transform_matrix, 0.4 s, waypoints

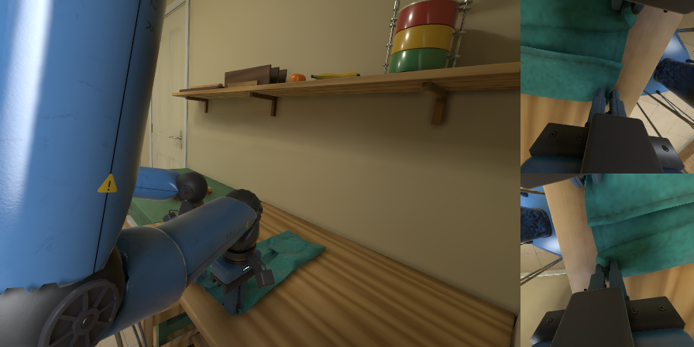R 280 -92 16, 6 8 -99, 99 12 7, 12. L 264 40 16, 8 -6 -99, -99 -12 -7, 12. Base. Camera 6 -446 397, 65 73 -21, 75 -65 8
right matrix: -0.123 0.991 0.058 0.280 0.990 0.118 0.082 -0.092 0.074 0.068 -0.995 0.016; gripper: 0.012
left matrix: 0.115 -0.990 0.080 0.264 -0.991 -0.120 -0.060 0.040 0.069 -0.073 -0.995 0.016; gripper: 0.012
base: 0.000 0.000 0.000

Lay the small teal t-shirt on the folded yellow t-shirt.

right matrix: -0.123 0.991 0.058 0.287 0.990 0.119 0.077 -0.092 0.069 0.067 -0.995 0.015; gripper: 0.001
left matrix: 0.115 -0.990 0.079 0.271 -0.991 -0.120 -0.060 0.041 0.069 -0.072 -0.995 0.015; gripper: 0.002
